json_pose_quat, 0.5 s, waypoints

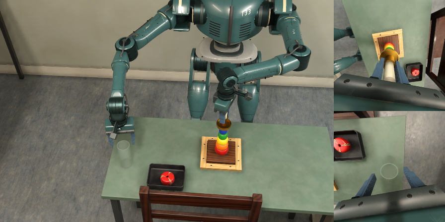R 588 -411 144, 0 -1 -100, 18 -98 0, 77. L 505 -7 234, 1 1 -100, 93 -37 0, 28. Base. Camera 1668 -62 1464, -69 -10 -72, -11 99 -3
{"right": {"position": [0.588, -0.411, 0.144], "rotation": [0.003, 0.996, 0.092, -0.002], "gripper": 0.077}, "left": {"position": [0.505, -0.007, 0.234], "rotation": [0.003, -0.827, -0.562, -0.007], "gripper": 0.028}, "base": [0.000, 0.000, 0.000]}

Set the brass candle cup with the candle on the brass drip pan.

{"right": {"position": [0.588, -0.411, 0.145]}, "left": {"position": [0.506, -0.007, 0.231], "rotation": [0.003, -0.669, -0.744, -0.005], "gripper": 0.019}}
